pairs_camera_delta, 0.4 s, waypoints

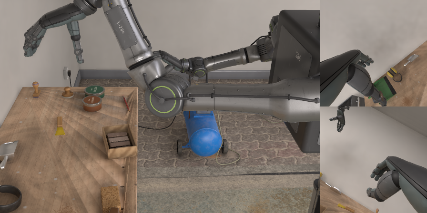R -60 -154 1850, -88 47 0, -40 -75 -53, 35, tips 18 29 148, 25 82 149, 5 82 149, -15 83 145, -33 85 130. L -292 -148 1183, -18 88 43, 98 18 3, 114, tips 18 13 147, 25 -124 148, 5 -124 149, -15 -125 145, -33 -123 122. Camera 1895, 2 -88 -48

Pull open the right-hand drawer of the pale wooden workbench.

R: position x=+0 y=+16 z=+1 rotation rx=-4.3 ry=-10.2 rz=+26.1 grip=+1 thumb thumb_x=-1 thumb_y=+0 thumb_z=+0 index index_x=+0 index_y=+0 index_z=+0 middle middle_x=+0 middle_y=+0 middle_z=+0 little little_x=+0 little_y=+0 little_z=+0 | L: position x=-2 y=-2 z=-2 rotation rx=+0.0 ry=-0.1 rz=+0.3
